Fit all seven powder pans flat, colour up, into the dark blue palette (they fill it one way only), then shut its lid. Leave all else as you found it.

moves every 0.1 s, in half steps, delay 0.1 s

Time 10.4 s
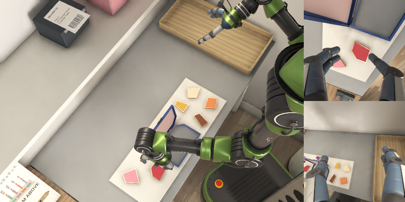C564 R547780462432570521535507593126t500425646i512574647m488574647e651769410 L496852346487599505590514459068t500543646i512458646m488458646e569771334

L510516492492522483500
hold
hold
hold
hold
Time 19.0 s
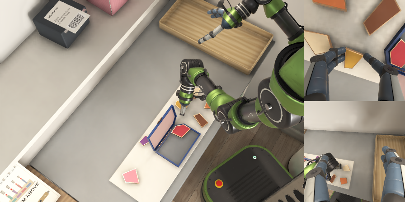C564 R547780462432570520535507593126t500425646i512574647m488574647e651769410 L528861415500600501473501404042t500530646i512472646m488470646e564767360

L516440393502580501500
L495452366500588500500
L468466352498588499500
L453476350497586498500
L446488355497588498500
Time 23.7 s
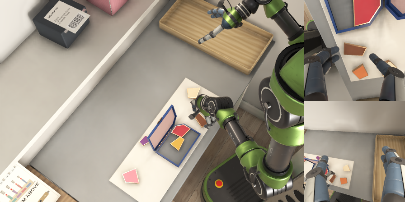C564 R547780462432570521535507593126t500425646i512574647m488574647e651769410 L545856400500600500439500579073t500546646i512456647m488456647e583768310

hold
hold
L501516498
L501532498499502502500
L501544498
L502542501t500496500i500504500m500504500
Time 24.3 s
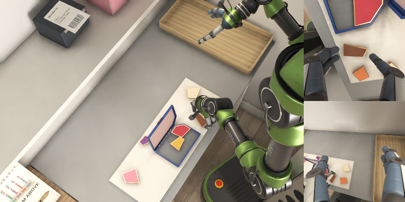C564 R547780462432570521535507593126t500425646i512574647m488574647e651769410 L545859399500600500439500579073t500546646i512456647m488456647e583768310

L501528498t500488500i500511500m500511500
L503514499t500497500i500503500m500503500
Lt500498500i500502500m500502500
L501502498m500505500
hold
hold
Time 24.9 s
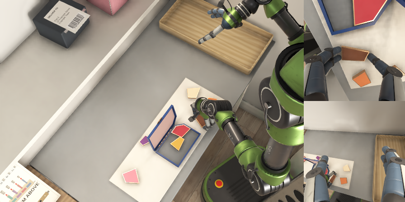C564 R547780462432570521535507593126t500425646i512574647m488574647e651769410 L546863400500600500440500580063t500541646i512461647m488461647e582769313

Lm500505500
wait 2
Lt500497500i500502500m500502500
Lt500493499i500505500m500505500
L500498500
L500482500502496501500t500493499i500507499m500507499
L497460498502490501500
L484442495502468501500i500507499m500507499
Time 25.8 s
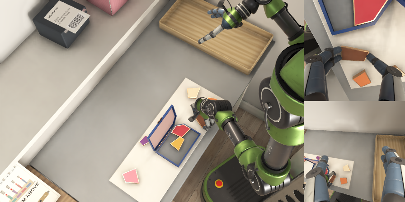C564 R547780462432570520535507593126t500425646i512574647m488574647e651769411 L545862400500600500439500579060t500538645i512462647m488462647e582769313

L470434491500442500500
L461434488500420500500
L458440484500408500500
L463452475502402501500
L470464468502400501500
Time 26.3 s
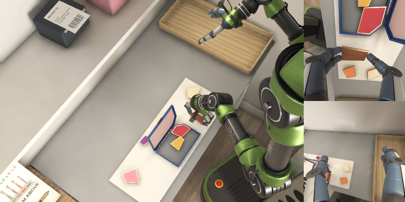C564 R547779462432570521535507593126t500425646i512574647m488574647e651769410 L540851398500600500414500551059t500539645i512462646m488463646e583768311

L481478458499400502500
L488490451499402502500
L493502442499402502500
L492512436500402500500
L484522430498400499500
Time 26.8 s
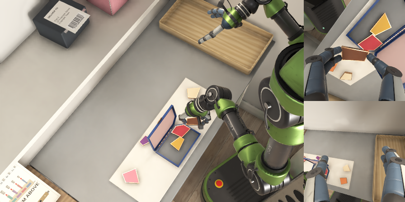C564 R547780462432570520535507593126t500425646i512574647m488574647e651769410 L536846391500600501400500492059t500539645i512462646m488463646e582769313

L476532424498402499500
L464540420498404499500
L461546418498412499500
L462542428498426499500
L470536442497444501500
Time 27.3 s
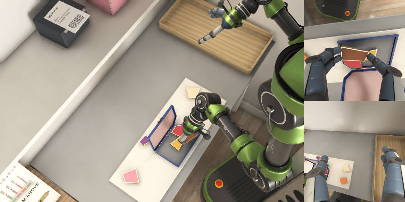C564 R547780462432570520535507593126t500425646i512574647m488574647e651769410 L531853375500600501432501426059t500539645i512462646m488463646e585769317

L480522464499466502500
hold
hold
hold
hold
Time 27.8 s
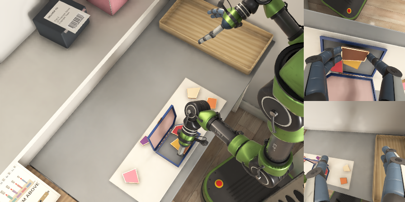C564 R547780462432570521535507593126t500425646i512574647m488574647e651769410 L527858367499600501453500412059t500539645i512462646m488463646e586770320

L503504499498500499500
L501508498
L501514498498502499500
L501516498t500495500i500505500m500504500
L501512498t500498500i500502500m500501500
Lt500501500i500499500m500499500
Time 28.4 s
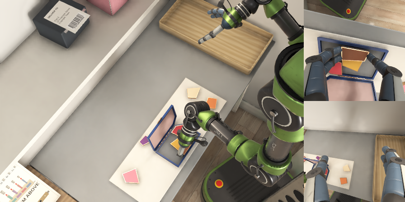C564 R547780462432570520535507593126t500425646i512574647m488574647e651769410 L527860367500600500452500412060t500539645i512462647m488463646e585770321

Lt500502500i500498500m500498500
Lt500502500i500498500m500498500
hold
L503496499
L503482502502502501500i500499500m500499500
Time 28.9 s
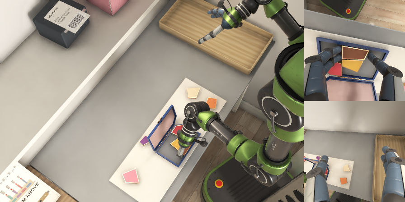C564 R547780462432570521535507593126t500425646i512574647m488574647e651769410 L527861367500600500452500412064t500541645i512460647m488461647e585770321

L510468511503506502500t500496500i500504500m500504500
L528468538512524512500t500497500i500503500m500502500
L550480568521546520500t500497500i500503500m500503500
L569492594527568526500t500497500i500502500m500502500
L581494610527582526500t500494499i500505499m500505499
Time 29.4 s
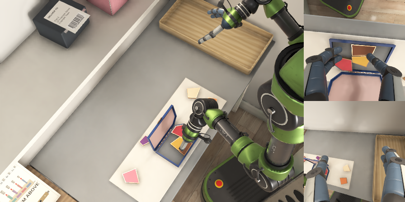C564 R547780462432570520535507593126t500425646i512574647m488574647e651769410 L531856374493600506440501420059t500538646i512463647m488463647e586769316

L584494616520590521500t500498500i500502500m500502500
L586492620510594515500t500501500i500501500
L585494622497596510500t500502500i500499500
L583496625484594504500i500499500m500499500
L578500622472588499500
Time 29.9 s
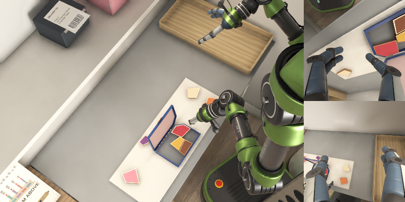C564 R547780462432570521535507593126t500425646i512574647m488574647e651769411 L546855398490598519405496470055t500537645i512465646m488465646e578769312

L570500615467578496500
L557500595469560493500
L541500572474544493500
L523500542483526494500
hold
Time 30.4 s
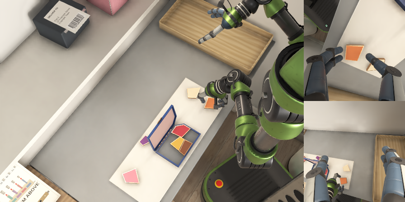C564 R547780462432570520535507593126t500425646i512574647m488574647e651769410 L558856418498600502401498517055t500537645i512465646m488464646e575771331

L504500505
hold
hold
hold
L500514500
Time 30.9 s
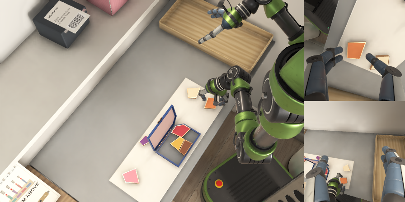C564 R547780462432570521535507593126t500425646i512574647m488574647e651769410 L559856420500600499402500521055t500537645i512465646m488464646e575771335

L500530500503500499500
L498542499
L499540497
L499528497
hold
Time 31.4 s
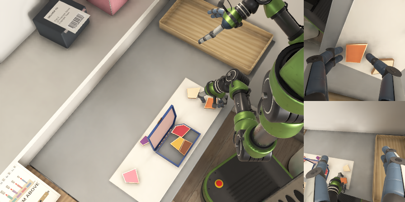C564 R547780462432570520535507593126t500425646i512574647m488574647e651769410 L559861420500600500402500521055t500537645i512465646m488464646e575771337

hold
Lt500496500i500504500m500504500
Lt500489500i500511500m500511500
Lt500497500i500502500m500502500
Lt500494499i500506499m500505499
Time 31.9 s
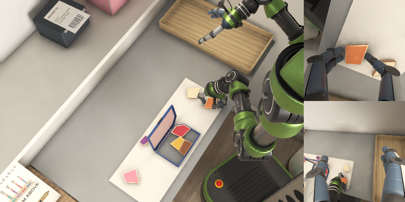C564 R547780462432570521535507593126t500425646i512574647m488574647e651769410 L559863420500600500402500520046t500531645i512468646m488469646e575771338

L501498498t500495499i500506499m500505499
L499482495t500494499
L495460490500504500500
L478440468500510500500
L456434441500518500500t500494499
